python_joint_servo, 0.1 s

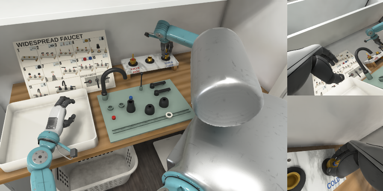R joints 85 61 -62 82 42 -110 96, 543 -538 92, 0 0 -100, 3 -100 0, 28, tips 15 25 124, 21 68 125, 4 68 126. L joints 48 42 -34 98 126 -29 -57, 588 109 148, 35 -78 -52, -37 39 -84, 40, tips 15 -19 124, 21 -75 125, 4 -74 125. Torso joints 230. Base. Camera 81 375 709, 40 -60 -69, -82 -57 2
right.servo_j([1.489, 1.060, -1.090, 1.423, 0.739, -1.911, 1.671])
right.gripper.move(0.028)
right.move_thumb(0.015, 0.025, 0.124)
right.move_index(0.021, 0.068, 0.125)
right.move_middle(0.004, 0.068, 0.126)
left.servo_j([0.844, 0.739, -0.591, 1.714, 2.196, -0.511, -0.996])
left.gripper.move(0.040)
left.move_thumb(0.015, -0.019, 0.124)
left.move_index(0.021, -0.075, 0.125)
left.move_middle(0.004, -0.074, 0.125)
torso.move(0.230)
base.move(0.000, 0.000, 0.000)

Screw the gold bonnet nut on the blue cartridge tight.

right.servo_j([1.484, 1.069, -1.089, 1.437, 0.742, -1.890, 1.647])
right.gripper.move(0.027)
right.move_thumb(0.014, 0.025, 0.124)
right.move_index(0.021, 0.068, 0.124)
right.move_middle(0.004, 0.069, 0.126)
left.servo_j([0.844, 0.738, -0.591, 1.713, 2.196, -0.512, -0.997])
left.move_thumb(0.014, -0.019, 0.124)
left.move_middle(0.004, -0.075, 0.125)
